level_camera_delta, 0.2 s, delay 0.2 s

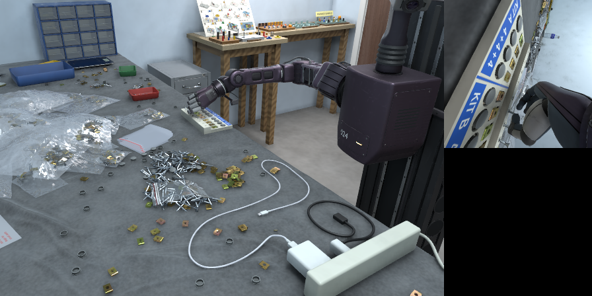R -115 475 1230, -81 53 25, -30 0 -95, 3, tips 15 28 90, 15 51 92, 5 37 61, -8 33 54, -18 33 49. Base. Camera 512, 0 45 89, 100 -1 0

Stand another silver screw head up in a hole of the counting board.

R493467474495499486499t500500500i500499500m500500501r500500501l501500501 B500500500
